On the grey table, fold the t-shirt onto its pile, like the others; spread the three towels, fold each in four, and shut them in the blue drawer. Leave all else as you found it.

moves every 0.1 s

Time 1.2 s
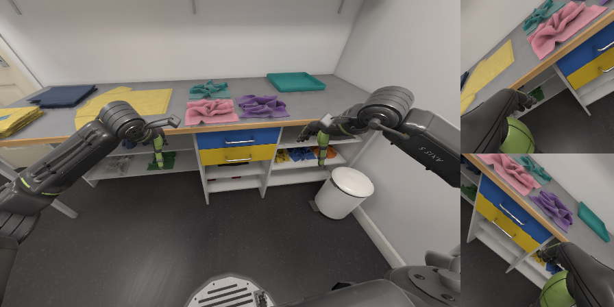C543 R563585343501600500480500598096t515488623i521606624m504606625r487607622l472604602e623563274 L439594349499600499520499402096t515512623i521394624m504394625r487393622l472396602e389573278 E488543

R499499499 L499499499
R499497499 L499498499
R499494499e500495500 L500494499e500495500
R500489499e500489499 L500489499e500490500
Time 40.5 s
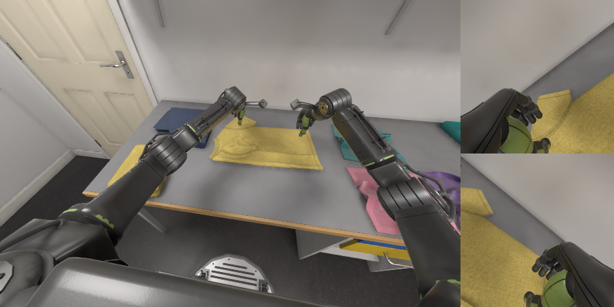C549 R575610378500600500515500599034t515523624i521571625m504571625r487571621l472573610e597581285 L511615403502599513485514402034t515477624i521429625m504429625r488429622l472426609e454579317 E509549

R499499498499501501500
hold
hold
B502499500
B511494500
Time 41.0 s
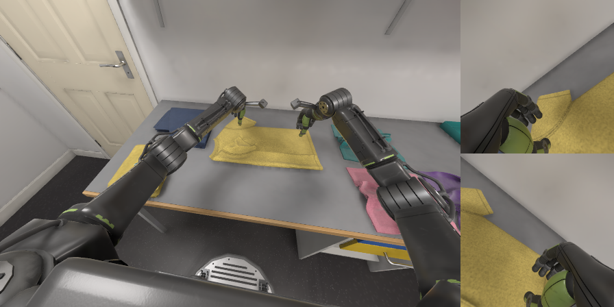C549 R575610378500600500515500599034t515523624i521571625m504571625r487571621l472573610e597581285 L511615404502599514485514402034t515477624i521429625m504429625r488429622l472426609e454579317 E509549

B523487500
B534481501
B541477501
B544476501
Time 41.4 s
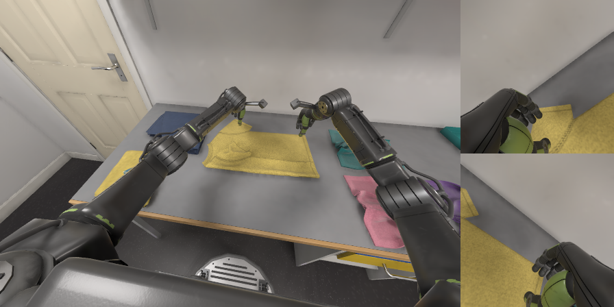C548 R575610379500600500515500599034t515523624i521571625m504571625r487571621l472573610e597581286 L511615404502599513485514402034t515477624i521429625m504429625r488429622l472426609e455579317 E509549

B542477500
B535480500
L496496495 B526485500
B514492501
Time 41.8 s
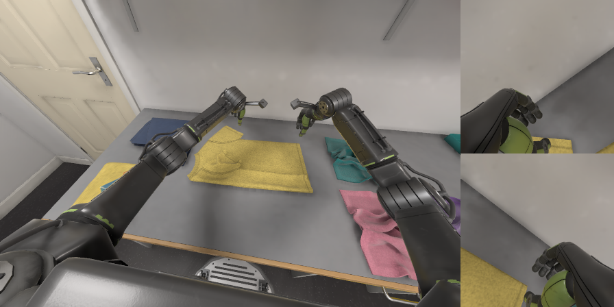C549 R574610377500600500515500599034t515523624i521571625m504571625r487571621l472573610e596581283 L510615402502599513485513402034t515477624i521429625m504429625r488429622l472426609e452579315 E509549

hold
hold
hold
hold
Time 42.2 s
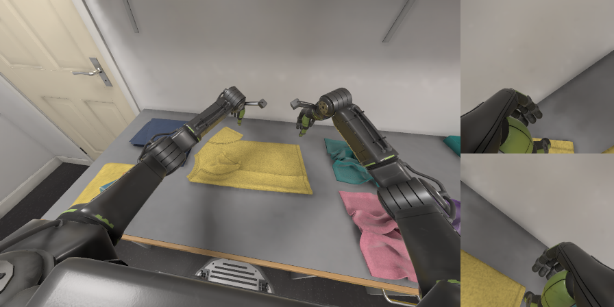C548 R574609378500600500515500599034t515523624i521571625m504571625r487571621l472573610e597581285 L511614403502599514485514402034t515477624i521429625m504429625r488429622l472426609e454580317 E509549

hold
R500501501
hold
hold
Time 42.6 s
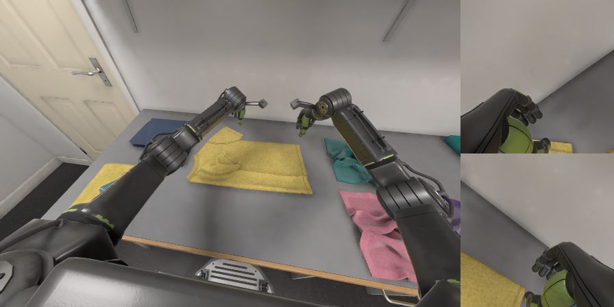C549 R574610378500600500515500599034t515523624i521571625m504571625r487571621l472573610e596581285 L511615403502599513485513402034t515477624i521429625m504429625r488429622l472426609e453579316 E509549

hold
hold
R500505498 L492501502497500500500
R501512497 L485503505495500501500
